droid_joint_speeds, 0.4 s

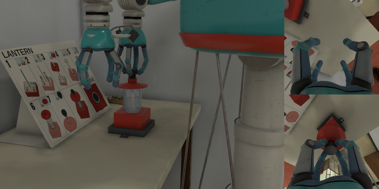R joints 78 21 -82 89 79 -80 -121, 409 -9 192, 0 0 -100, -91 -41 -1, 32, tips 0 -23 124, 21 0 124, 0 22 124, -24 0 124. L joints 79 59 -95 128 -104 68 -81, 330 208 203, 0 0 -100, -98 -20 0, 76, tips 0 45 123, 45 0 123, 0 -45 123, -45 0 123. Torso joints 590. Base. Camera -231 739 357, 61 -76 -24, -78 -63 0

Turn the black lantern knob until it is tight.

[-0.12, -0.02, 0.14, 0.01, -0.12, -0.12, 2.08, 0.90, 0.000, 0.043, -0.017, -0.057, 0.000, -0.028, 0.000, -0.044, -0.025, 0.058, 0.000, -0.027, 0.00, 0.00, 0.00, 0.00, 0.00, 0.00, 0.00, 0.39, 0.000, 0.000, 0.000, 0.000, 0.000, 0.000, 0.000, 0.000, 0.000, 0.000, 0.000, 0.000, 0.000, 0.000, 0.000, 0.000]
